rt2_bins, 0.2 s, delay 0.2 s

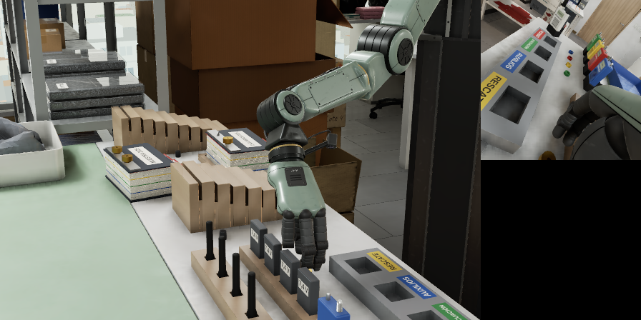R 765 -80 48, 0 0 -100, 78 62 0, 45, tips 19 24 149, 30 88 150, 9 88 150, -13 49 80. Base. Camera 1785 358 583, -83 -46 -31, -48 87 -1

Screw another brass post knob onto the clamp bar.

0 128 128 119 128 128 128 189 128 130 128 128 125 128 128 124 128 128 128 128 128 128 128
